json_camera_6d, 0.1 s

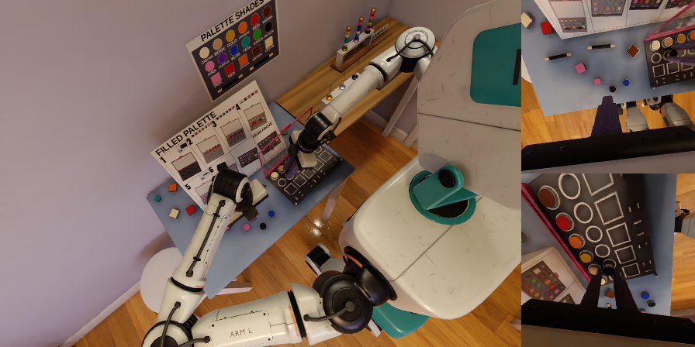R 102 -7 890, -24 49 84, 22 87 -45, 25. L -27 133 728, 13 42 90, 78 -60 16, 0. Base. Camera 857, -13 -42 -90
{"right": {"position": [0.102, -0.007, 0.890], "rotation": [0.947, -0.078, 0.312, 0.218, 0.869, -0.445], "gripper": 0.025}, "left": {"position": [-0.027, 0.133, 0.728], "rotation": [-0.606, -0.682, 0.409, 0.784, -0.599, 0.163], "gripper": 0.000}, "base": [0.000, 0.000, 0.000]}

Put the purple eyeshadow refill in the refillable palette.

{"right": {"position": [0.103, -0.005, 0.893], "rotation": [0.947, -0.077, 0.312, 0.217, 0.869, -0.445], "gripper": 0.020}, "left": {"position": [-0.027, 0.133, 0.728], "rotation": [-0.606, -0.682, 0.409, 0.784, -0.599, 0.163], "gripper": 0.000}, "base": [0.000, 0.000, 0.000]}
